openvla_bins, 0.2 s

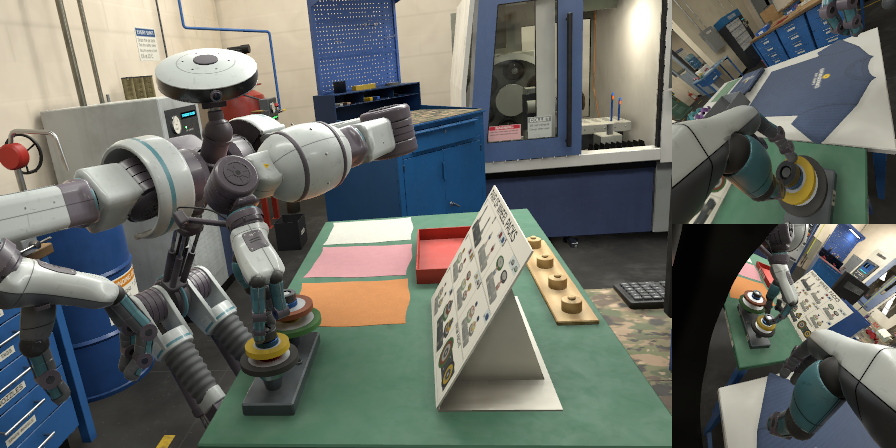R -291 181 657, 11 96 27, 80 -25 55, 58, tips 21 18 154, 30 97 155, 6 97 155. L -119 170 915, 11 95 28, -53 -18 83, 8, tips 3 -36 153, 40 -74 155, 9 -56 87. Base. Camera 546, -11 -95 -28

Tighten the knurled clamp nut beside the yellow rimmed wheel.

128 128 128 128 128 128 126 128 128 128 128 128 128 128 128 128 128 128 128 128 128 128 24 124 135 128 132 121 129 128 128 128 128 128 128
